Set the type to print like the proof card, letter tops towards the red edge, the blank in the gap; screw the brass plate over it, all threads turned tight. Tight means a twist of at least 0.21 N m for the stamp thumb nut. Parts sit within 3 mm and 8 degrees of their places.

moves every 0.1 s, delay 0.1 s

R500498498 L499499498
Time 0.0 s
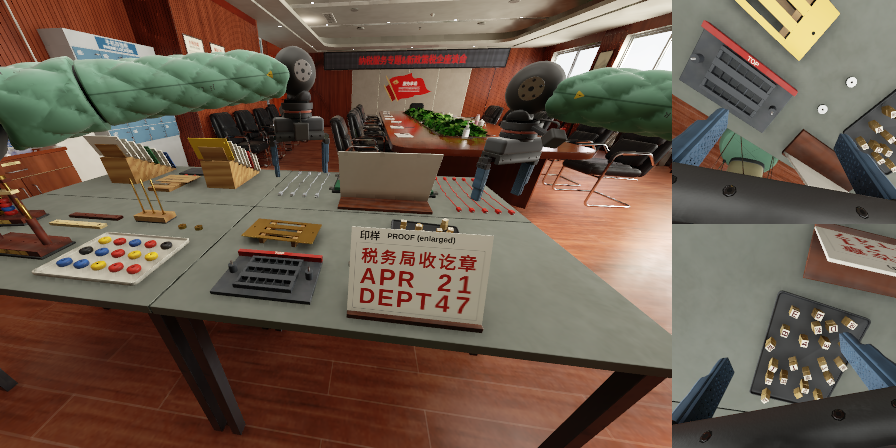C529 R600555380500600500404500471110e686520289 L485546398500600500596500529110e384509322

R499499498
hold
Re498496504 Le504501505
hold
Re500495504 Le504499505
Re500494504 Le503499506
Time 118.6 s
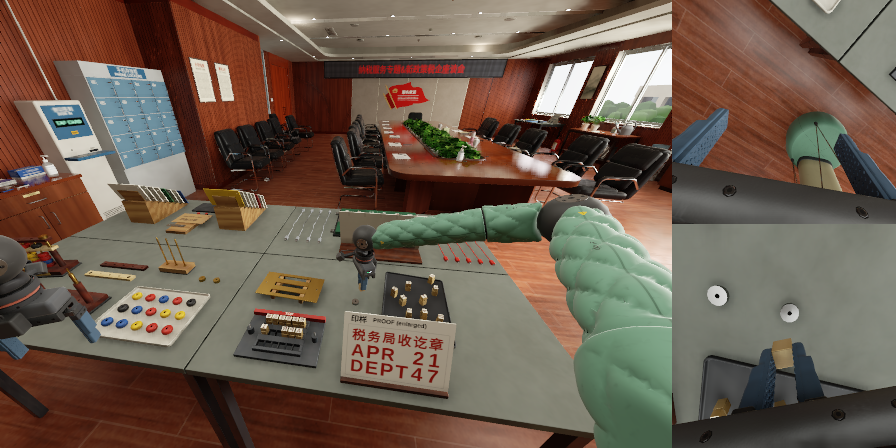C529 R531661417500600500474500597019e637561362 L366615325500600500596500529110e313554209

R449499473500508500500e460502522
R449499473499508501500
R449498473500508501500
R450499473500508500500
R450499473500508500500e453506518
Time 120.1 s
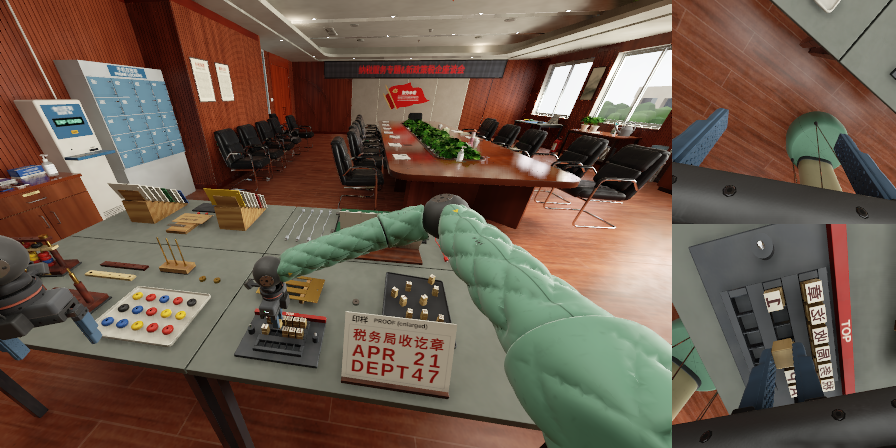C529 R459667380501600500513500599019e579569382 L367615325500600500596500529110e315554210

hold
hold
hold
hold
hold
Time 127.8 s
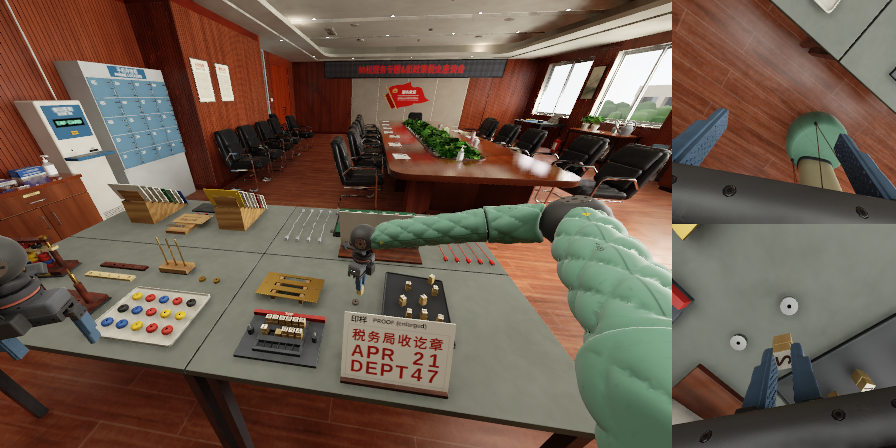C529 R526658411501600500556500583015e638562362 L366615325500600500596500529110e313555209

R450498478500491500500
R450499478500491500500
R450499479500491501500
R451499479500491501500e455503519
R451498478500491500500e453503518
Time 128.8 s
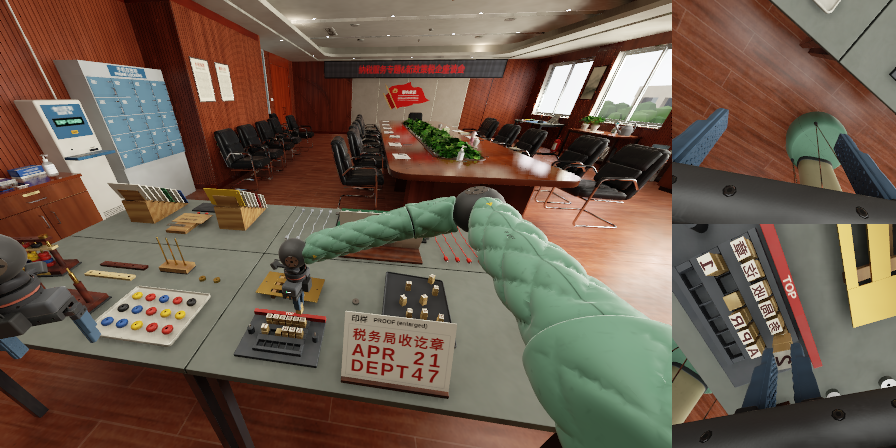C529 R473658389500600500526500597015e596563380 L366615325500600500596500529110e314554209

R455505480500492501500e449509507
R463506484500493501500e457508504
R476507489500495501500e469508502 Le500500506
R488509494e481511501
R497506497
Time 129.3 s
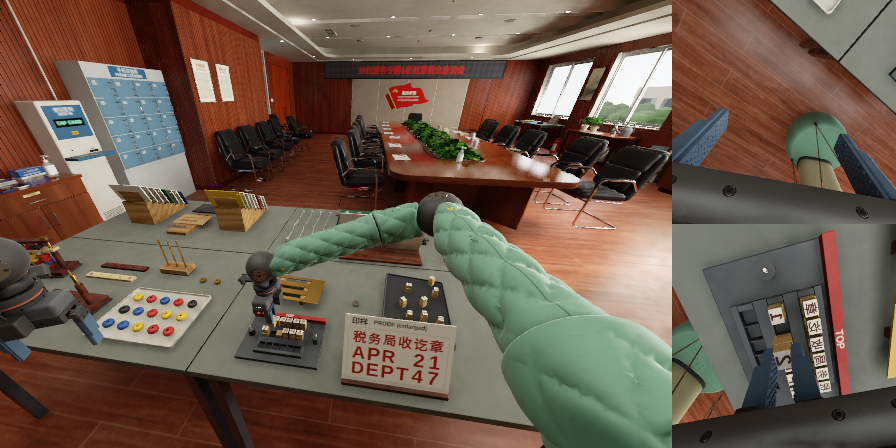C529 R455663381500600500514500599015e575567383 L367617325500600500596500529110e315555210

R500499499501500500500
R502499499
hold
R501500499
R501509500
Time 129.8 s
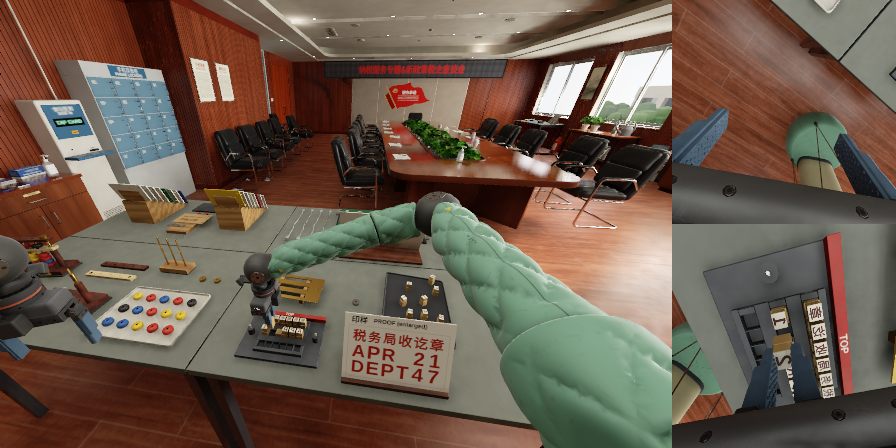C529 R453664380500600500514500599015e574568383 L367616325500600500596500529110e314555209

R501519500
R501522500
R501517500
R501513499
R501509499
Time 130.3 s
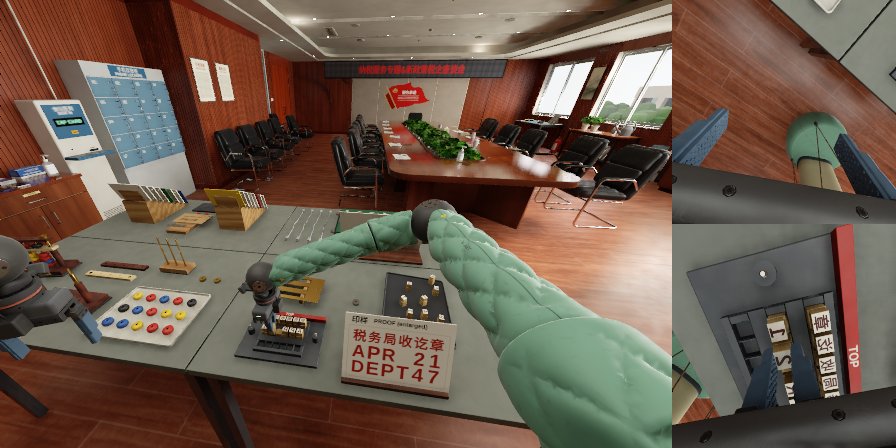C529 R453673381500600500514500599015e572573383 L367616325500600500596500529110e314555209

R501505499
R501503500500500500510
R501501500500500500509
hold
hold
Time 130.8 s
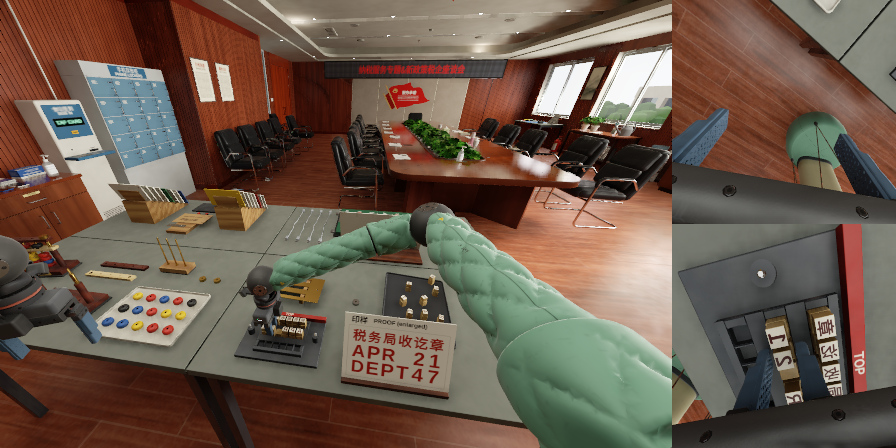C529 R453676381500600500513500599025e572575382 L367616325500600500596500529110e314555210

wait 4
R501498499
R501491499
R501484499
R501476499
R504473499500501500500e500488501
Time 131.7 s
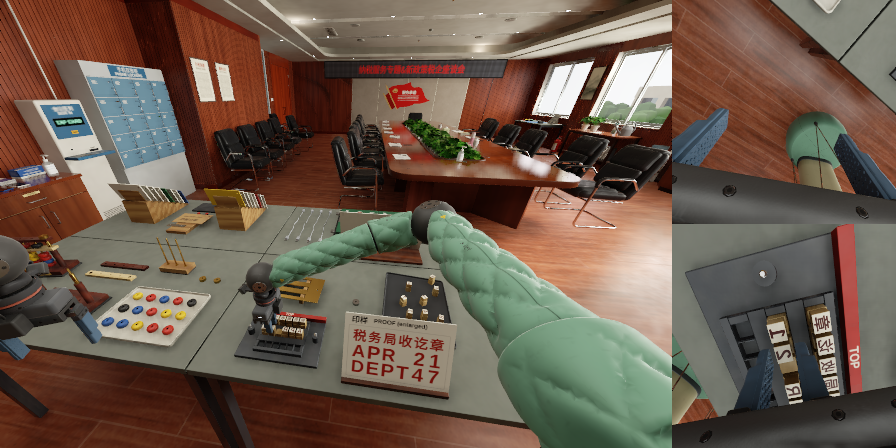C529 R453672381500600500514500599024e572573383 L367616325500600500596500529110e314555209

R517478500500510500500e513489500
R533486502500521500500e528494498
R547492503500529500500e541500495
R553496503500533500500e546502493
R556498503500536500500e548500491
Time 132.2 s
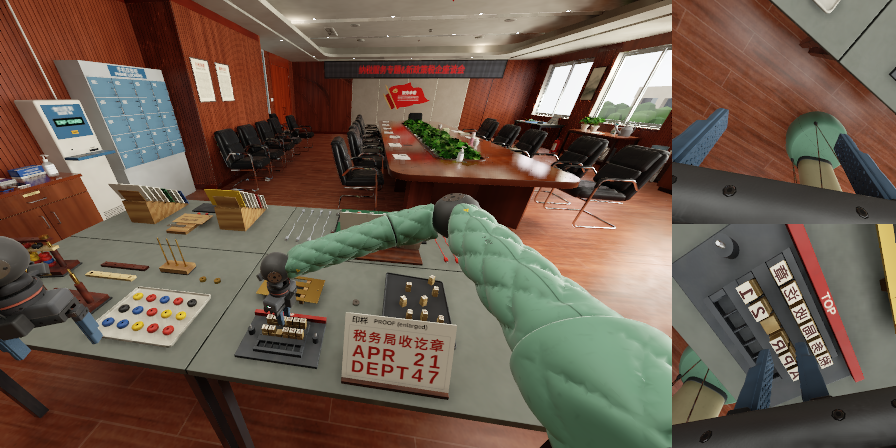C529 R468664382500600501544499590024e585569382 L367616325500600500596500529110e315555210

R555499503499536500500
R554497503500536500500
R554500502500535500500
R555499503500536500500e547503482
R555498504500536500500e544499481
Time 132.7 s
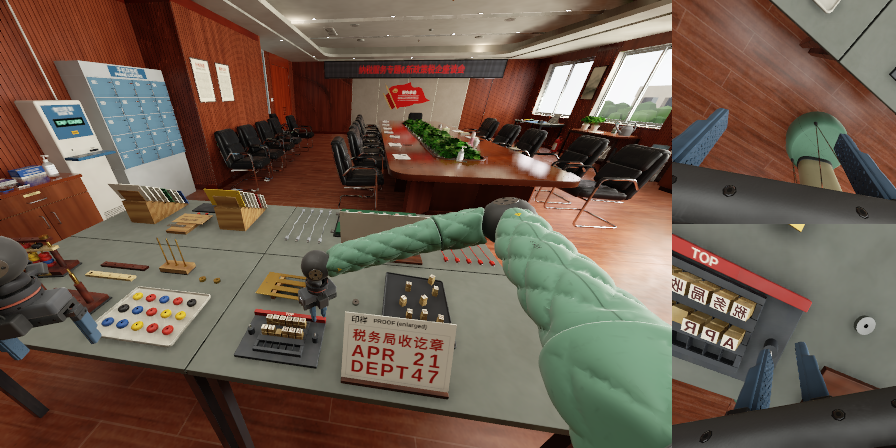C529 R495663384500600500589500545024e613568375 L366616325500600500596500529110e314555209

R555498504500536499500
R555499503500536500500
R555499503500535500500
R555499503500535500500e541500473
R555499503500536500500
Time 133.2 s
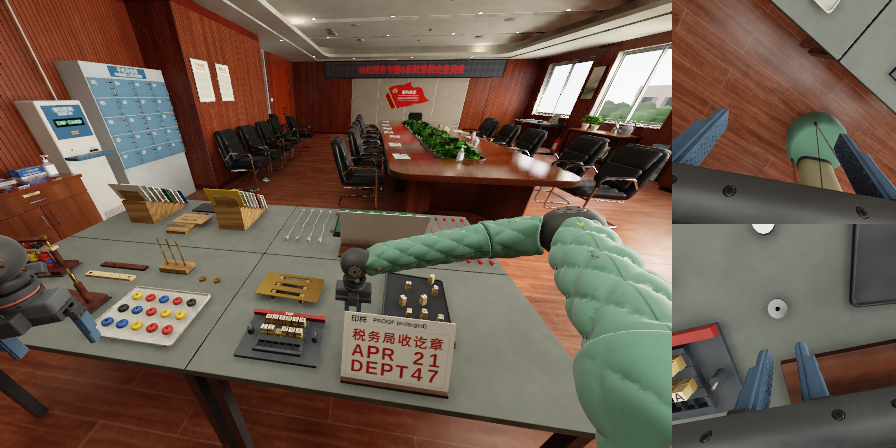C529 R523663386500600500598500481024e639568361 L366615325500600500596500529110e313555209

R554499503500535500500
R553500502499535500500
R555500503499536500500e533499469
R555501503500535500500
R553503503500534499500
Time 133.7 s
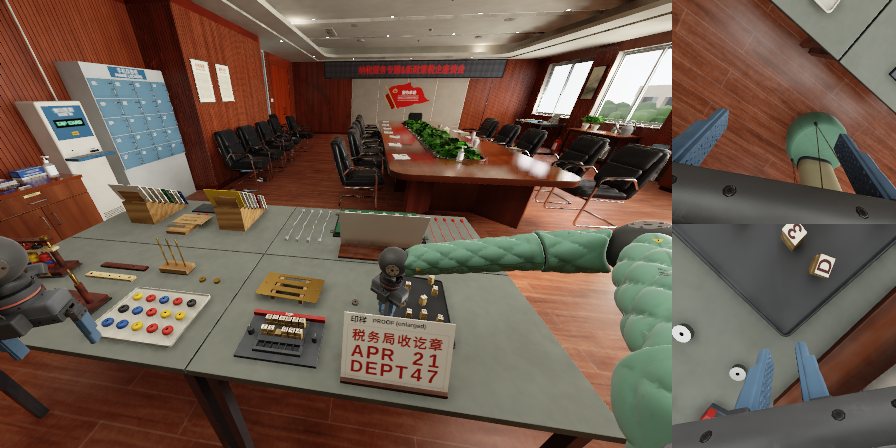C529 R552663388500600500566500425024e660568344 L366616325500600500596500529110e313555210

R548507502500531499500
R541509503500527500500
R526510502500517500500
R513510500500508500500
hold
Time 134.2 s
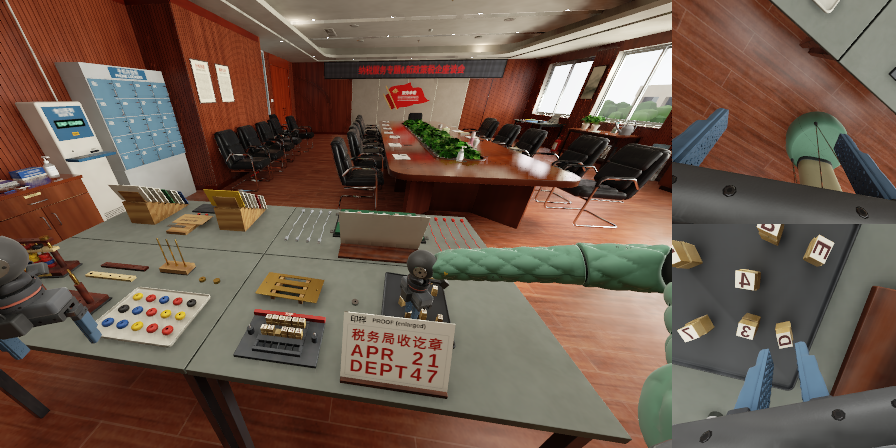C529 R571668390500600500527500404024e673569329 L365615326500600500596500529110e313555210

R501501499501501499500
hold
R500499499500500500500
hold
hold
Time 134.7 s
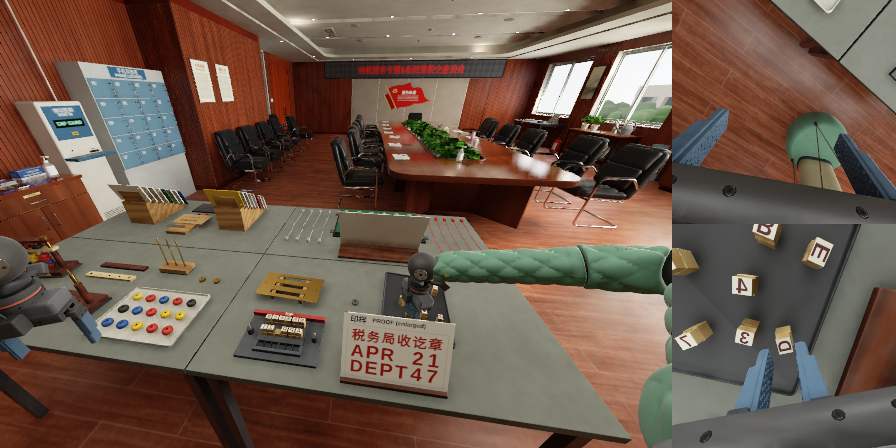C529 R572669390500600500525500403024e673569329 L366616325500600500596500529110e313555210

hold
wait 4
R500506499
R500513498e492502510
R500517498
R500515499
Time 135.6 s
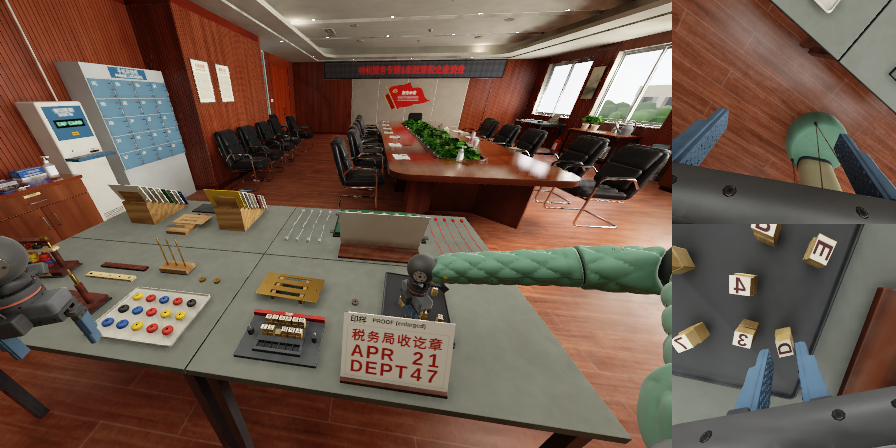C529 R572672390500600500525500403024e672569330 L366615325500600500596500529110e313555210

R501510498
R500505499500500500476
R500501499
R500500499
hold
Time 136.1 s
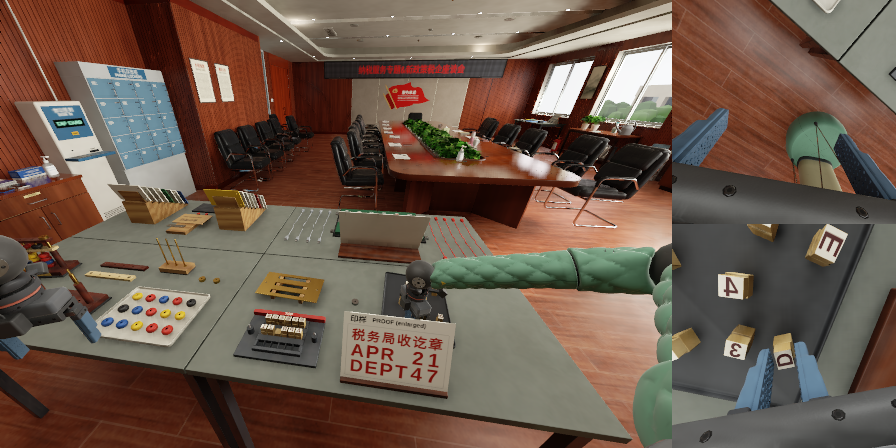C529 R572677390500600500525500403016e671570331 L366615325500600500596500529110e313555210

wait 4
R501498499
R501492499
R500483499
R500471499
R498463498500499500500
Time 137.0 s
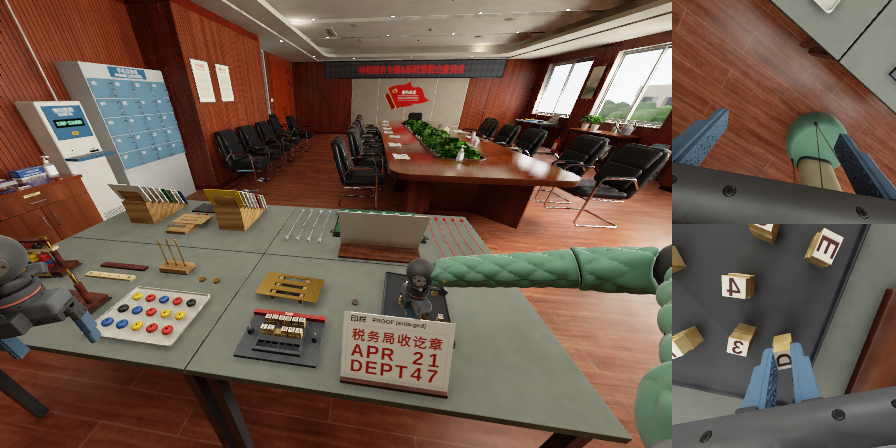C529 R572675390500600500525500403015e672570330 L366615325500600500596500529110e313555210

R487463496500491500500
R474470493500481500500e487493517
R462480492500472500500e478494528
R455491491500467500500e472497534
R452497492500464500500
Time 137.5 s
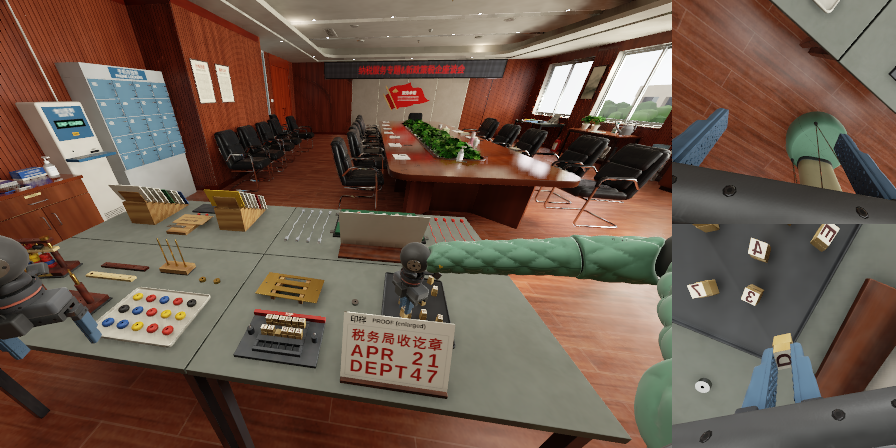C529 R564659388500600500542500409015e670566333 L365615326500600500596500529110e313555210

R453498495500464500500
R453499497500464500500
R453498500500465501500e459500537
R453498502500465501500e457499536
R453498503500465501500e456500534
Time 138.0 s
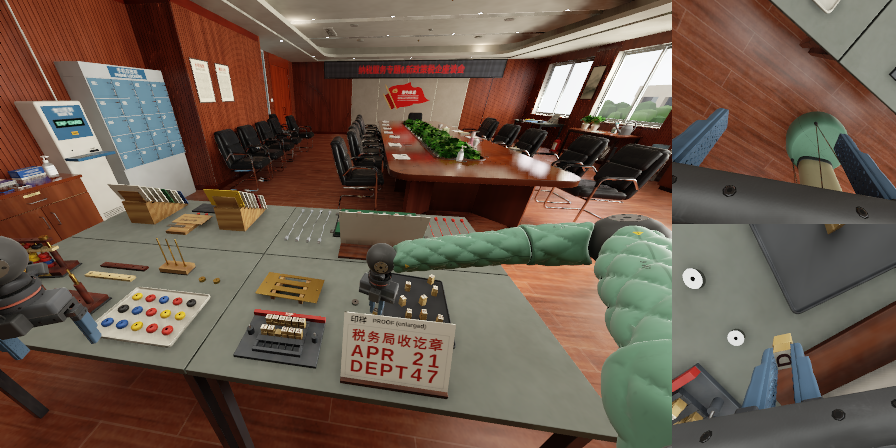C529 R537658385501600500592499460015e653566351 L366615325500600500596500529110e313555210

R453499504500465500500e456501532
R453499505500464500500e453501531
R454499502500464500500e454501528
R455499499500464501500e455500525
R458499495500465501500e456499522
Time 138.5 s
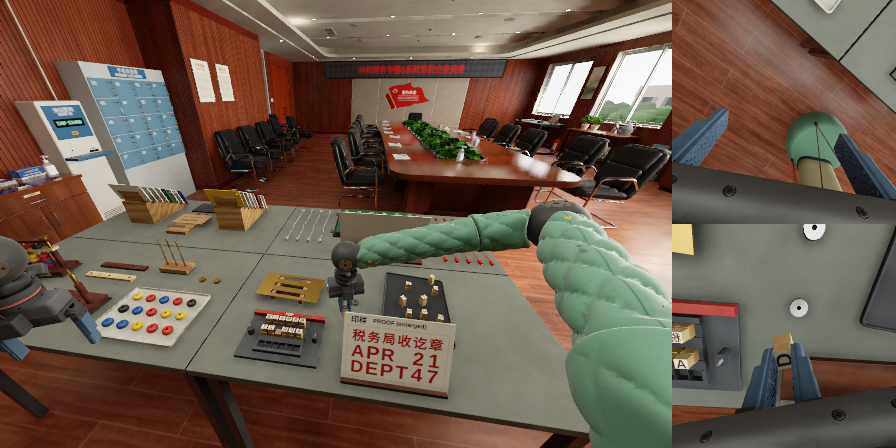C529 R514659387501600500599499517015e631566366 L366616325500600500596500529110e313555209

R459499491500465501500
R461498485501465501500
R462499480500464501500
R464499473500464500500
R467501469500465500500e459499513
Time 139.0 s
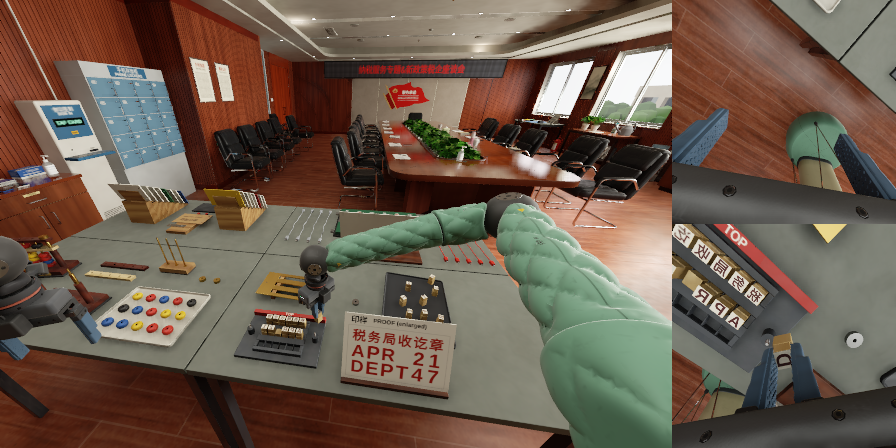C529 R490658382500600500563500578015e611565375 L366616325500600500596500529110e314555209

R470504468500468500500e463502511
R475507472500473501500e468507508
R484509481500482501500e477509505
R493509491500491501500e485507503
R500506497500497500500e492507501
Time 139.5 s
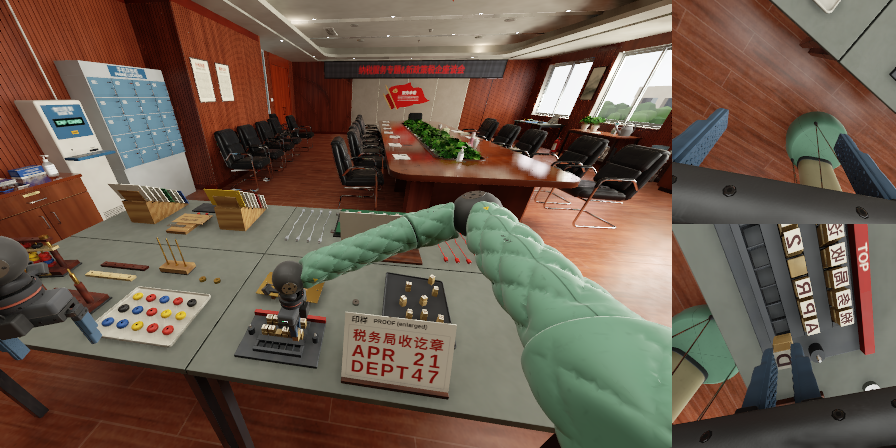C529 R476661368500600500518500598015e595566380 L367616325500600500596500529110e314555210

Re494505501 Le500501506
R501498499
hold
hold
hold
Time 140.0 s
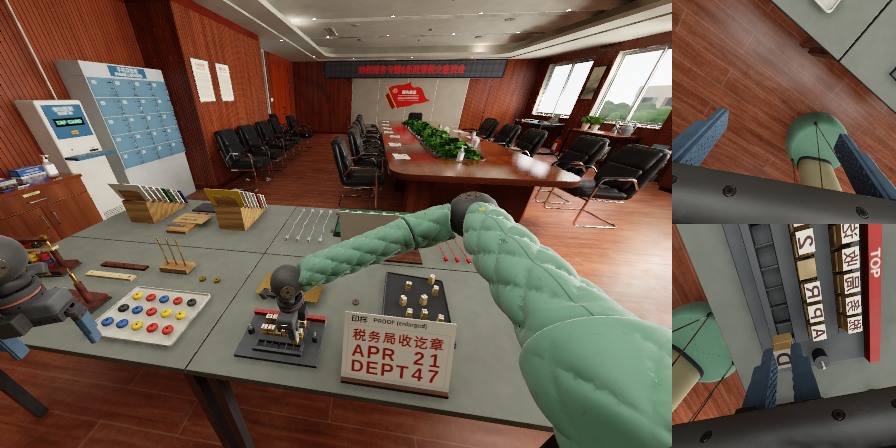C529 R475663367500600500513500599015e594566380 L366615325500600500596500529110e314554209

R502499500
R503499500
hold
hold
hold
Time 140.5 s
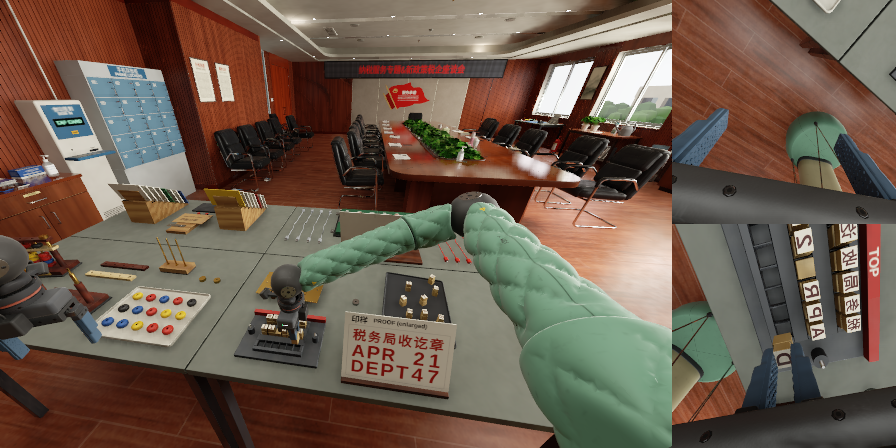C529 R476663367500600500513500599015e594567380 L367615325500600500596500529110e314554210

R501510499
R502520499
R502523499
R501518500
R501513500
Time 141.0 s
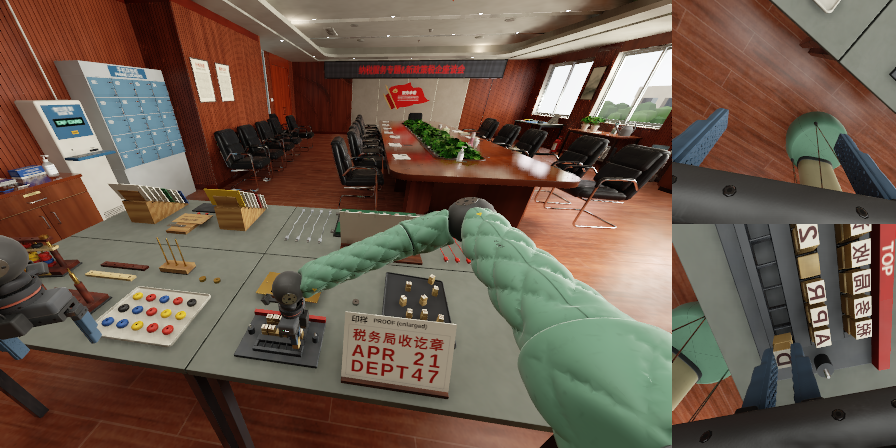C529 R476670367500600500513500599015e593571380 L366616325500600500596500529110e314554210

R501509499
R501506499
R501503499500500500510
R502502499500500500509
hold
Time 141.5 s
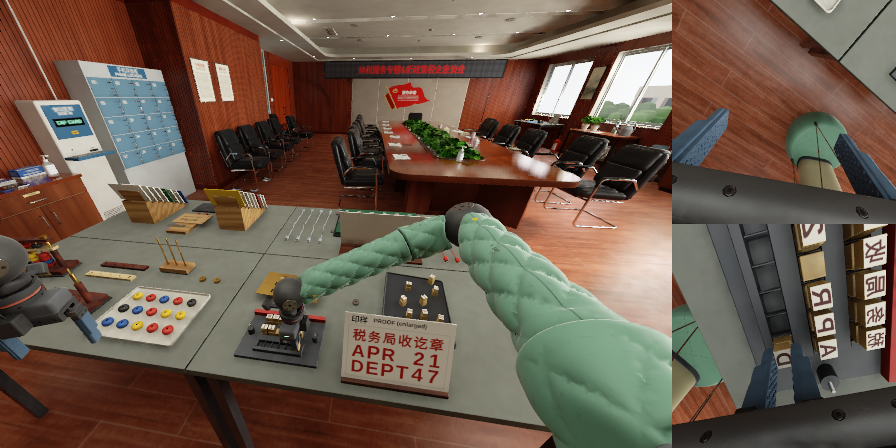C529 R476675367500600500513500599015e592574380 L366615325500600500596500529110e314554210

hold
R501497499
R501491499
R501483499e498492501
R501476500e500488501
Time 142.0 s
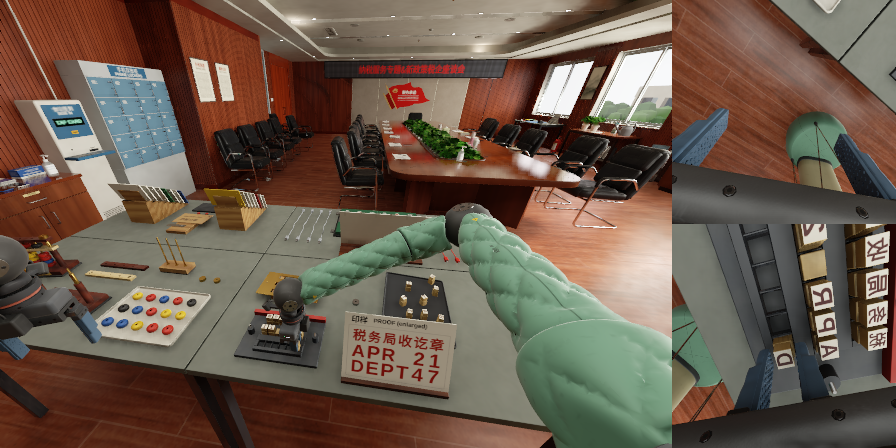C529 R476675367500600500513500599024e593574380 L367616325500600500596500529110e314554209

R503473502e502485501
R513479512500501500500
R525485525499502500500
R535491536499503500500
R540496539500503500500
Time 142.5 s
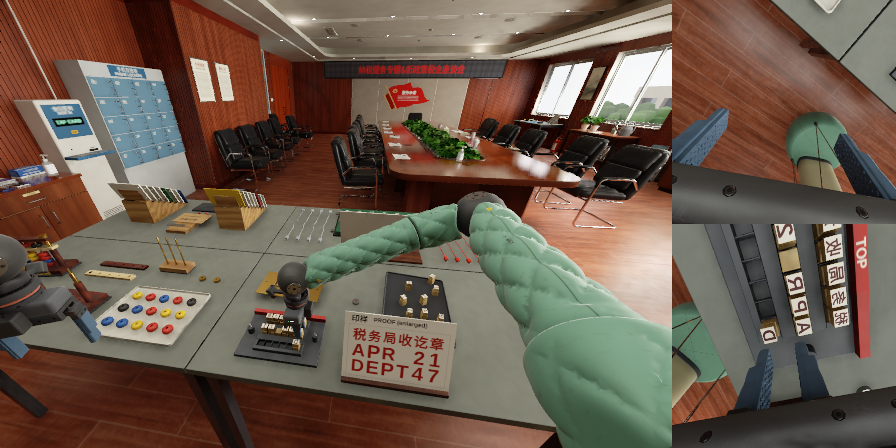C529 R479664371500600500514499599024e600566379 L367615325500600500596499529110e314554210

R544498538501503500500e533496489
R547499534500503500500e536496487
R551499526500503500500e539498484
R555499518500503500500e542499481
R558498510501503500500e544497478
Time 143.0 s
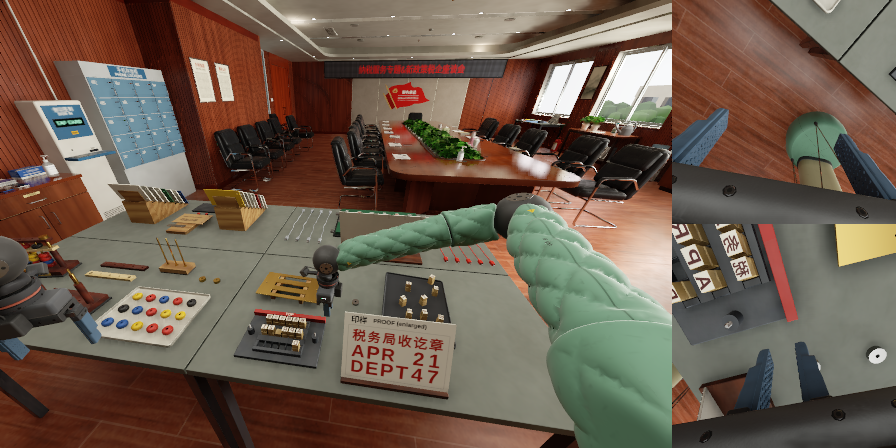C529 R503664391500600500520500598024e621565371 L366616325500600500596500529110e314555209

R559499502500503500500e542499476
R560499496500503500500
R558498492500503500500
R559500489500503500500
R558499489500503500500e540499466
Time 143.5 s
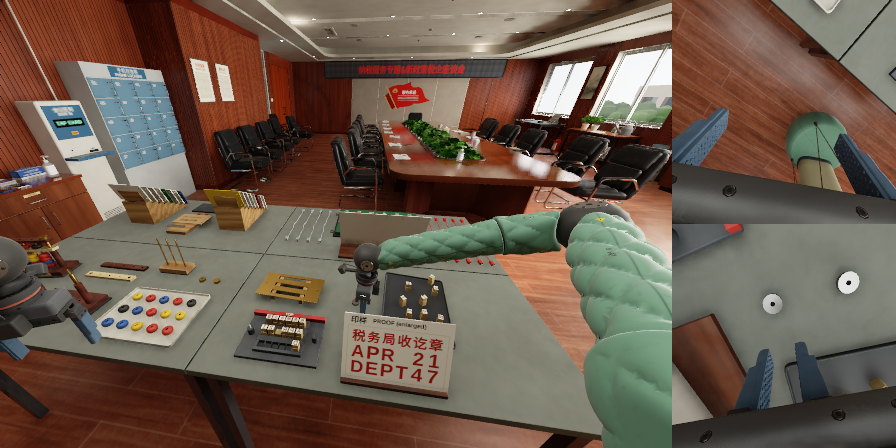C529 R534664392500600500525500597024e647563356 L366616325500600500596500529110e313555209

R558499488500503499500
R558499489500503499500
R559499488
R557499489500502500500
R559500490500503500500
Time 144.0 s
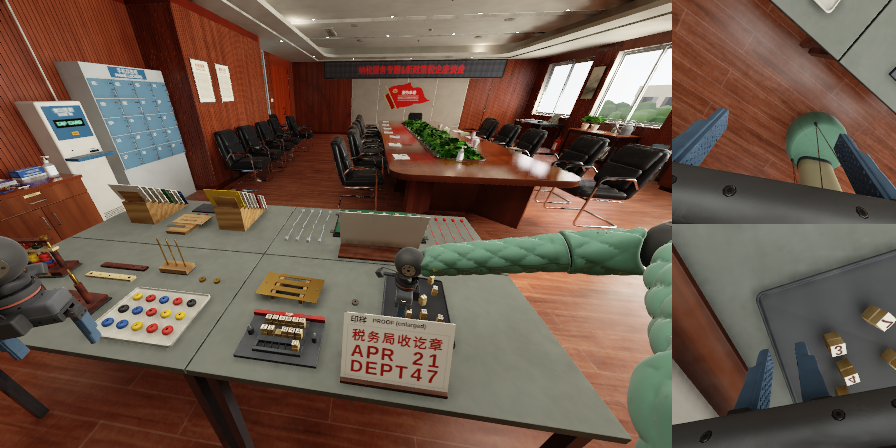C529 R561663388500600500530500595024e669563334 L366616325500600500596500529110e313555210

R557501491500503500500
R553505492500503500500
R545509493
R530512495500501499500
R514512497500501499500
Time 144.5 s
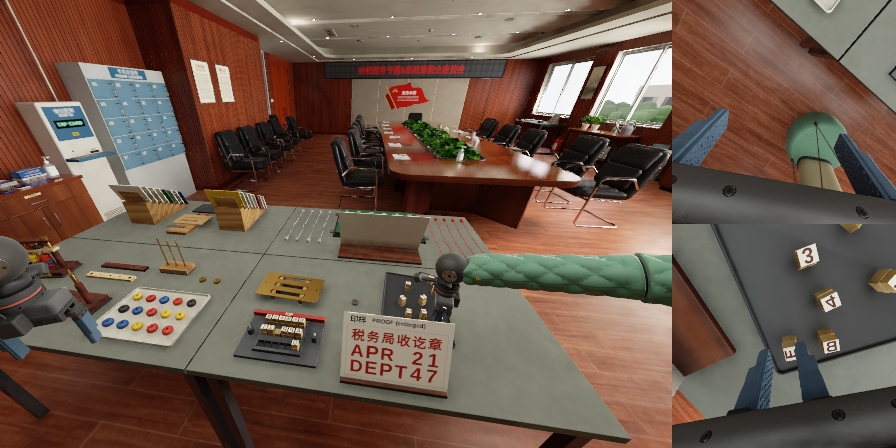C529 R589665383499600500534500594024e685565310 L365615326500600500596500529110e313555210

R504507499
R500502499
R500499499500500500500
R500498498
R500499498
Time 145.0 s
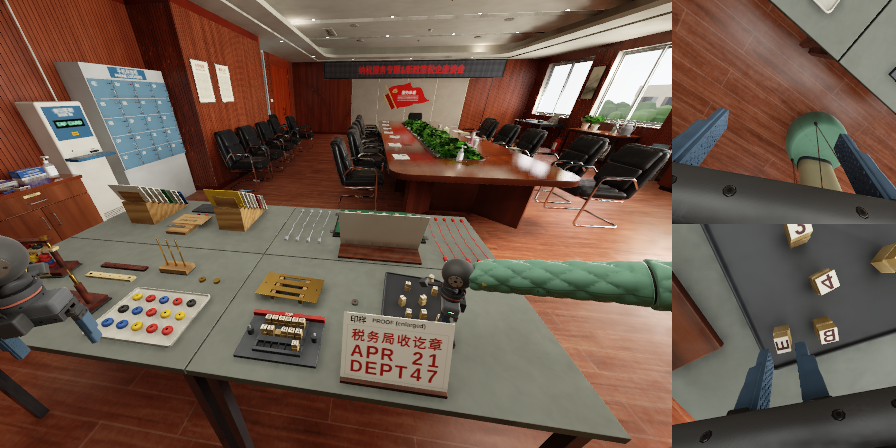C529 R595670382500600500535500594024e686565308 L366616326500600500596500529110e313555210

R500505498
R500512499e494499513
R500515499500499500500
R499514500
R500511498
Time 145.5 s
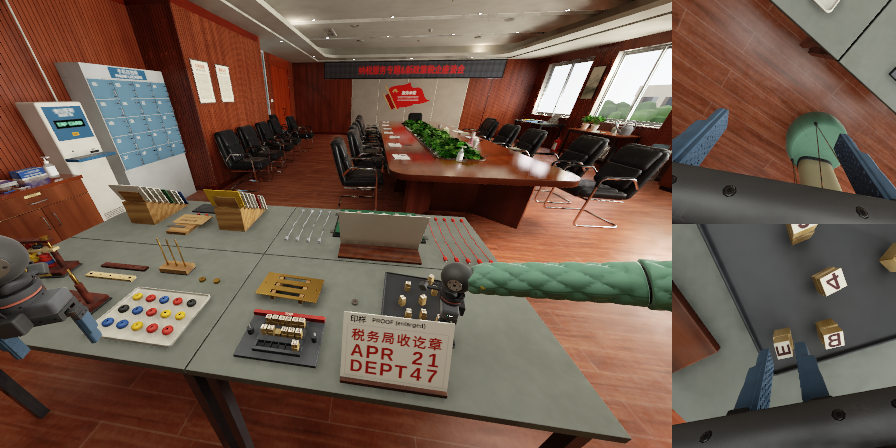C529 R595673382500600500535500594024e684565311 L365615326500600500596500529110e313555211

R500506498
hold
R500499499
R500498500500500500476
hold
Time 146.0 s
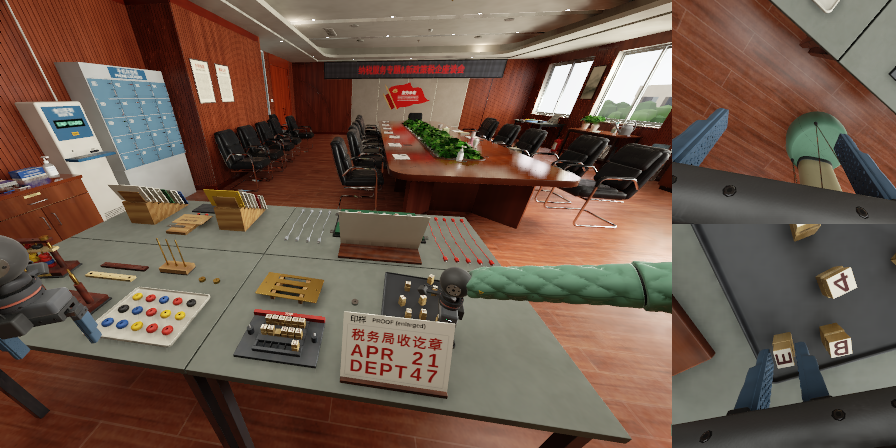C529 R595677382500600500534500594024e684566312 L365615326500600500596500529110e313555210

R500499499
hold
R500498499
R500491499
R500482499
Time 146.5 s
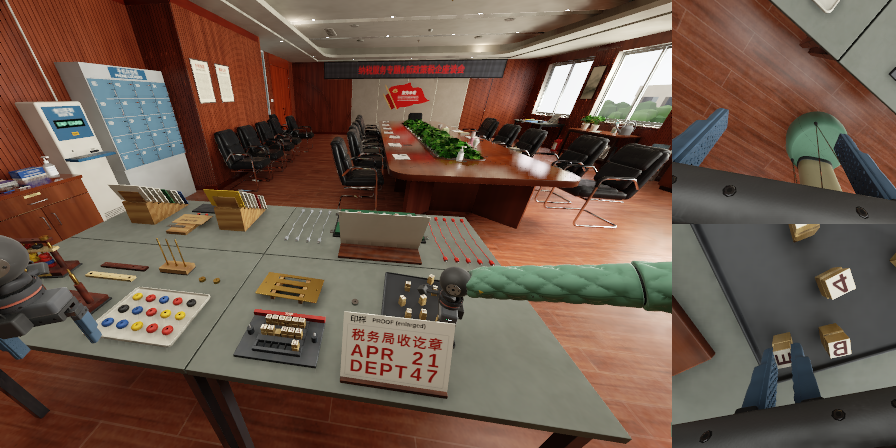C529 R595677382500600500534500594015e684566312 L365615326500600500596500529110e313555210

R500471499
R497464499
R486464504
R471470510500499500500
R458480515500498500500
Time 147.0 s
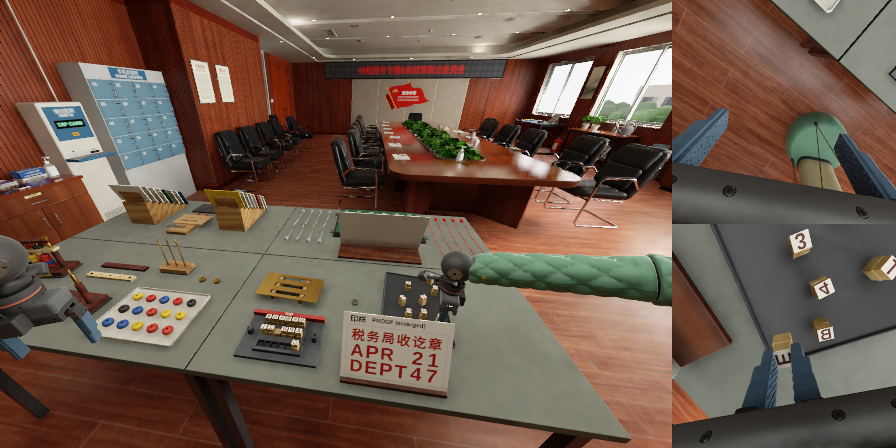C528 R591662384500600500534500594015e685564309 L365615326500600500596500529110e312555211

R452490518500497500500e470493551
R448496517500497500500e465494554
R447497514500497500500e463495552
R447499509e462498549
R446497506501498501500e460498546
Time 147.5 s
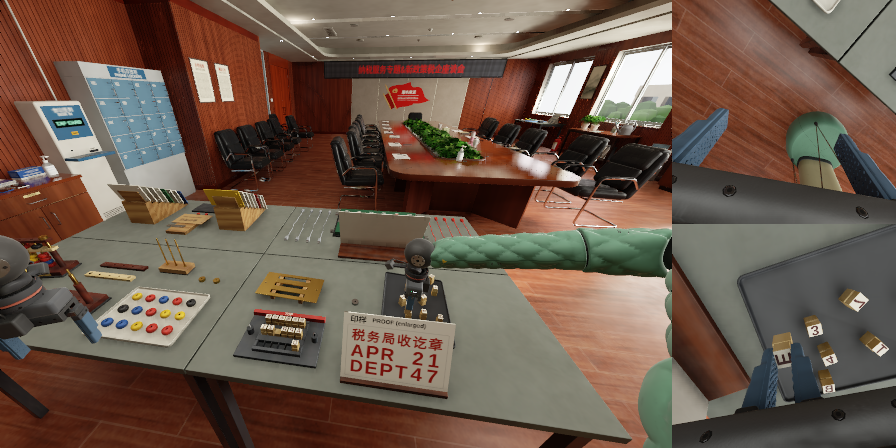C529 R566658392501600499530500595015e672561331 L366616325500600500596500529110e313555210

R445498503501497501500e459500544
R446499501500497500500e457501542
R446500498500497500500e456500540
R445499496500497500500
R447498494
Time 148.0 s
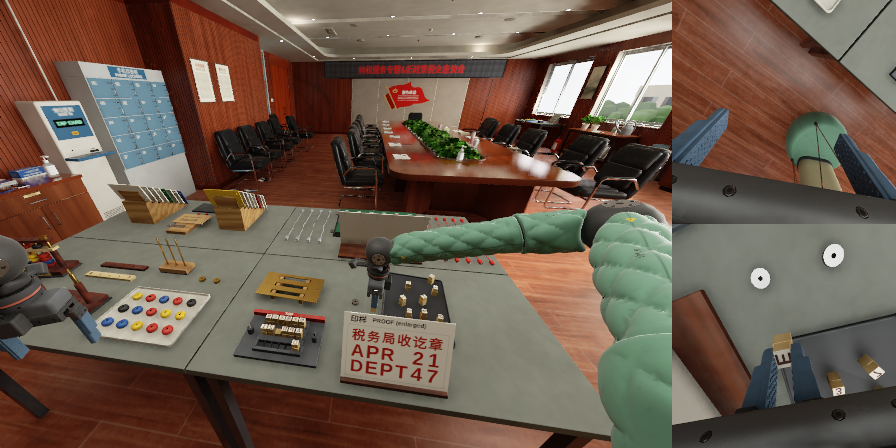C529 R537658393501600500525500597015e651560352 L366615325500600500596500529110e313555210

R446499492500498501500
R447498490500497501500e453503530
R449499488500497500500e452501528
R449499486501497500500e451502526
R449499484e452506523
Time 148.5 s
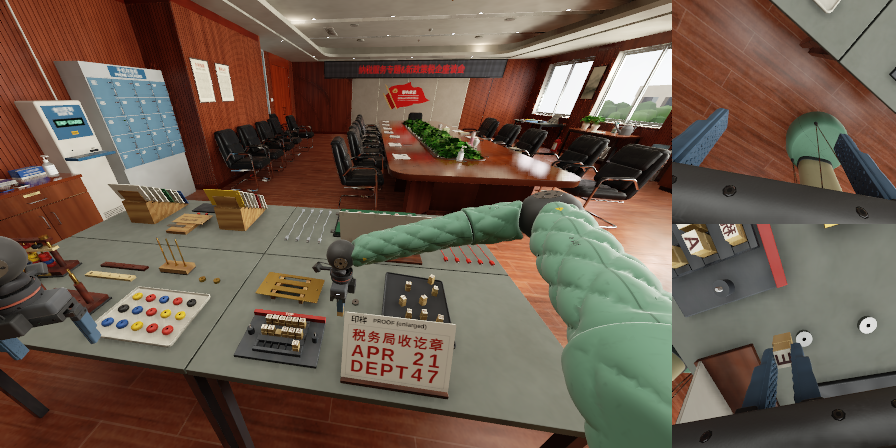C529 R511658389500600500521500598015e628561368 L366616325500600500596500529110e313555209

R449499480500497501500e451507521
R452498477500497501500e450504519
R454499473500497500500 Le500499507
R455500471500497500500
R460503473
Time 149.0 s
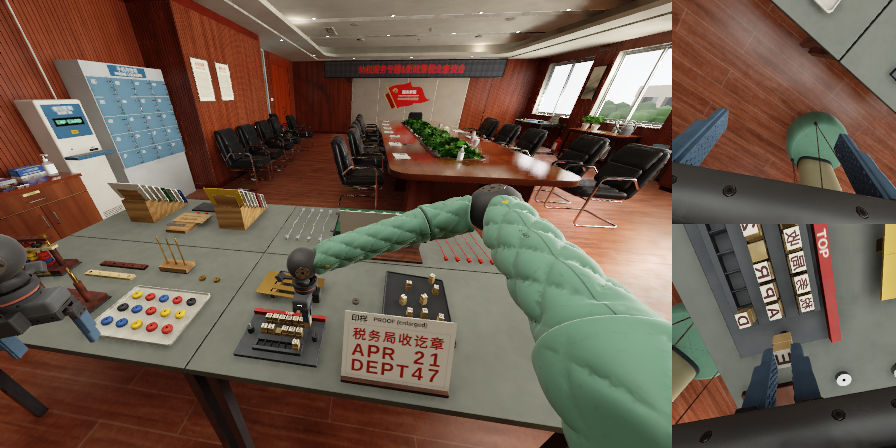C529 R485657378501600500516500599015e604561378 L366615325500600500596500529110e314554209

R468509476500498501500
R479509484
R491509492
R498506497
hold
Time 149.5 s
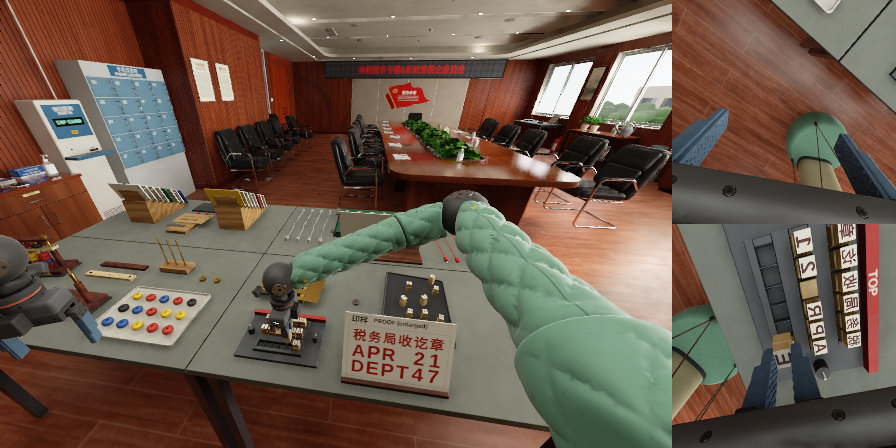C529 R470663368500600500513500599015e589566381 L367615325500600500596500529110e314554210

hold
hold
R501510500
R501521501
R502523500
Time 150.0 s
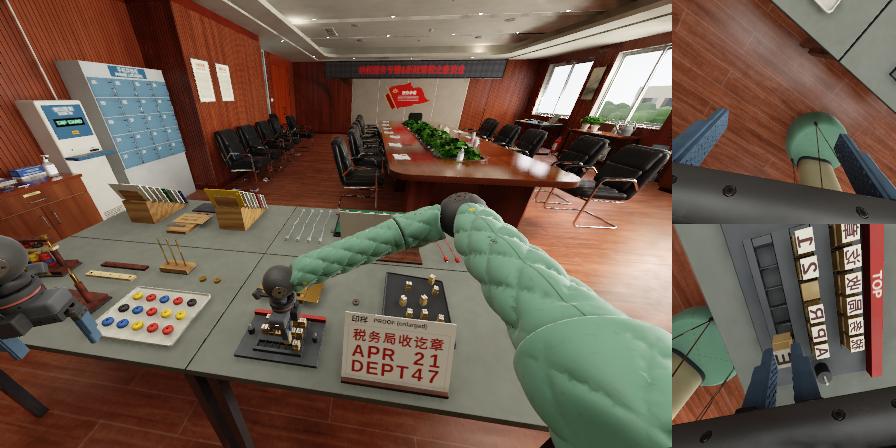C529 R470666368500600500513500599015e588567381 L367615325500600500596500529110e314554210

R502518500
R502513499
R501509499
R501505499
R501503499500500500510
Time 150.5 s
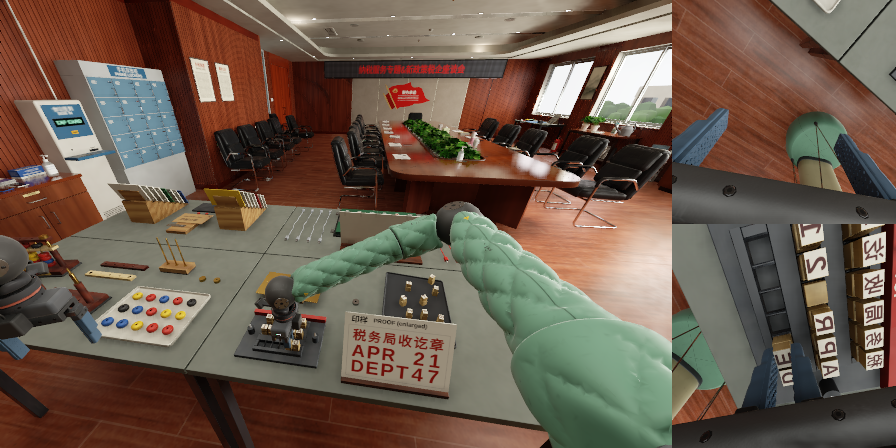C529 R470674368500600500513500599015e587573381 L367615325500600500596500529110e314554209

R501501499500500500509
hold
hold
R501497500
R501491500
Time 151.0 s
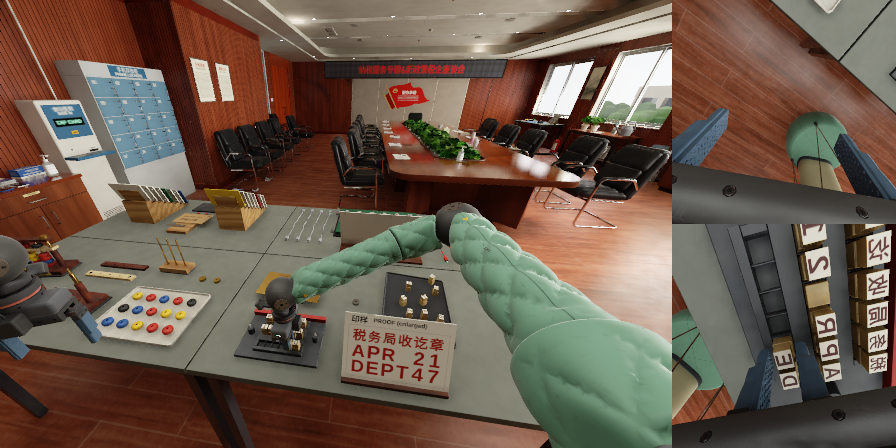C529 R470676368500600500513500599024e587574381 L367615325500600500596500529110e314554210

R501484499
R501476499
R503472500500501500500e501485501
R515478507500506500500e512486499
R528487514500512500500 Le500500507
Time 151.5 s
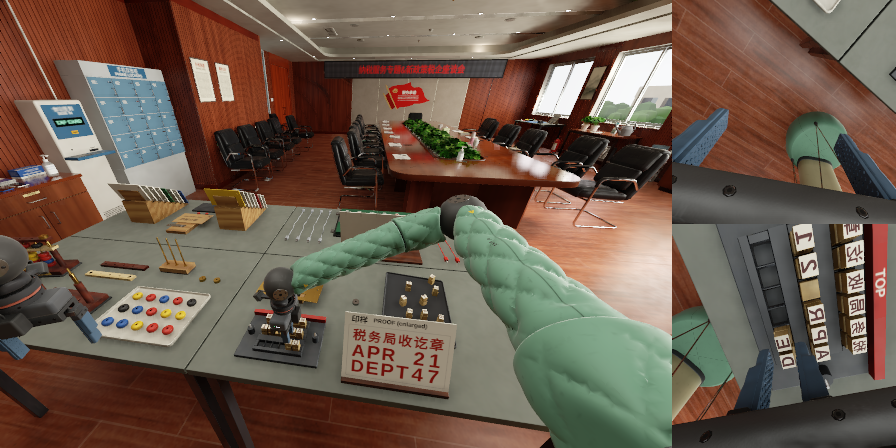C529 R470667368500600500514500599024e589569381 L367615325500600500596500529110e314554209

R538493520500517500500
R542494523500519500500
R545499523500521500500
R544498523500520500500
R544499523500520500500
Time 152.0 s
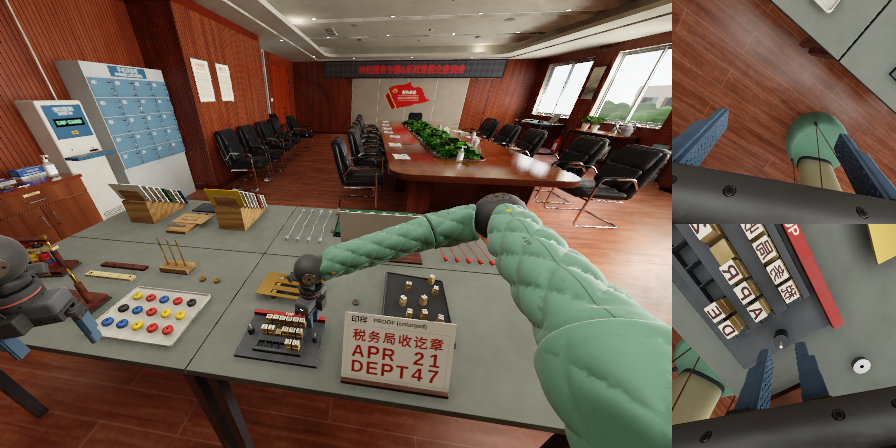C529 R490663379500600500545500589024e608566376 L366615325500600500596500529110e314554210

R545499524500520500500
R544499523500520500500e531498486
R544499523500520499500
R544498524500521499500
R544499523500520500500
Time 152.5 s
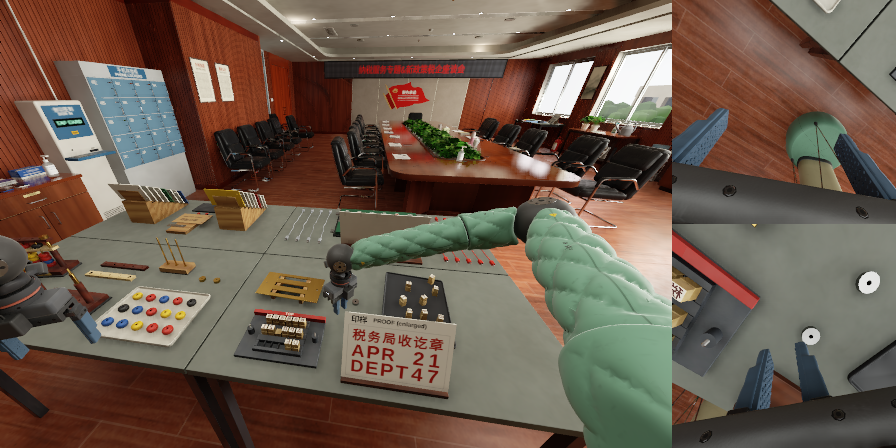C529 R513663392500600500574500567024e628565368 L366615325500600500596500529110e314554209

R544499523501520500500
R544499523501520500500e523501485
R544498523500520500500e521497486
R543498523500519500500
R544499524500520500500
